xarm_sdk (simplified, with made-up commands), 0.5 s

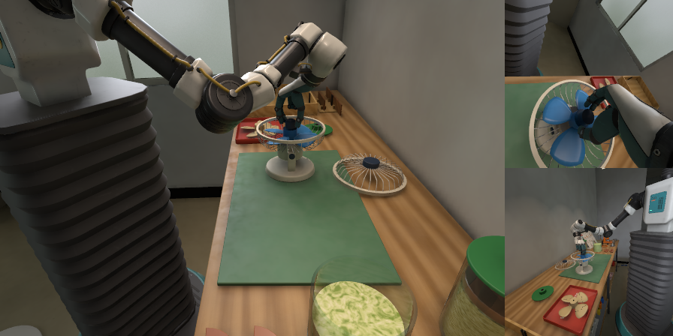R 439 -357 180, 1 0 -100, 14 99 0, 40, tips 15 19 124, 24 74 126, 6 74 125, -10 40 66, -21 39 59. Base. Camera -258 -802 490, 66 57 -49, 63 -77 -5
arm.set_servo_cartesian([439.4, -357.3, 179.9, 179.8, 0.3, 172.0])
arm.set_gripper_position(353)
arm.move_thumb(15.1, 19.4, 124.5)
arm.move_index(23.7, 74.3, 125.5)
arm.move_middle(6.4, 74.2, 125.1)
arm.move_ring(-9.6, 40.3, 65.7)
arm.move_little(-21.4, 39.2, 59.4)
base.move(0.0, 0.0, 0.0)

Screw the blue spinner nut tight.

arm.set_servo_cartesian([439.3, -357.2, 179.3, 180.2, 0.1, 171.5])
arm.set_gripper_position(239)
arm.move_thumb(15.2, 26.1, 124.5)
arm.move_index(23.7, 65.9, 125.6)
arm.move_middle(6.4, 67.7, 125.1)
arm.move_ring(-9.7, 40.2, 65.3)
arm.move_little(-21.4, 38.7, 59.4)
base.move(0.1, 0.1, 0.0)
